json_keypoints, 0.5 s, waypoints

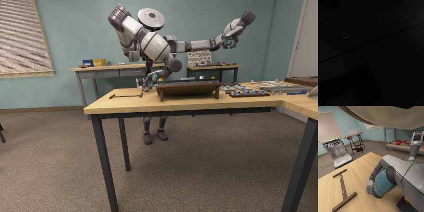R 639 -203 782, 25 -66 -71, -94 -35 0, 9, tips 21 37 153, 24 77 154, 9 56 78. L 521 570 1018, -1 0 -100, 33 94 0, 4, tips 25 -41 134, 26 -75 135, 9 -54 93. Base. Camera 1579 -406 969, -91 28 -31, 31 95 -5
{"right": {"points": [609.0, -124.2, 867.3, 652.8, -198.2, 782.4, 625.4, -208.6, 782.4], "thumb": [20.9, 36.8, 152.7], "index": [23.7, 77.2, 154.4], "middle": [8.9, 55.9, 78.4]}, "left": {"points": [522.1, 569.3, 1138.4, 525.1, 580.9, 1018.4, 517.3, 558.6, 1018.4], "thumb": [24.7, -40.7, 133.7], "index": [26.5, -75.5, 135.4], "middle": [8.7, -53.9, 92.6]}, "base": [0.0, 0.0, 0.000]}

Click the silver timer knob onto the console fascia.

{"right": {"points": [608.8, -123.7, 861.5, 648.1, -199.3, 776.4, 629.4, -206.4, 776.3], "thumb": [23.3, 51.5, 148.1], "index": [26.0, 62.5, 149.7], "middle": [8.9, 55.9, 78.3]}, "left": {"points": [522.2, 569.4, 1138.3, 525.0, 581.0, 1018.3, 517.3, 558.7, 1018.3], "thumb": [24.6, -40.5, 133.7], "index": [26.1, -75.5, 135.4], "middle": [8.6, -54.5, 92.4]}}
